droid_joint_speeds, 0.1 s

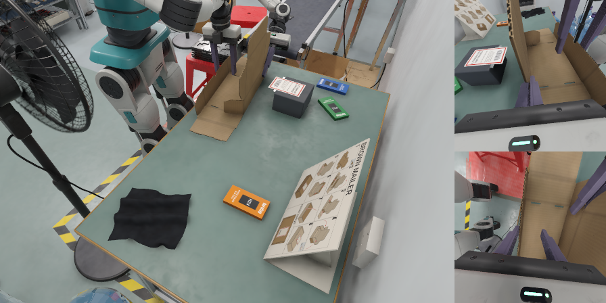R joints 73 8 -105 101 64 -78 12, 352 21 792, 9 -1 -100, 99 -7 9, 59. L joints 46 34 -69 61 122 -60 -98, 484 87 763, -6 -81 -58, -100 8 0, 2. Torso joints 393. Base. Camera 664 -867 1390, -21 62 -75, 95 33 0

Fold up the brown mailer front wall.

[-0.04, 0.01, 0.03, -0.33, 0.10, 0.13, -0.33, 0.63, 0.00, 0.00, 0.00, -0.01, 0.00, 0.00, 0.00, 1.00, 0.000, 0.000, 0.000, 0.00]
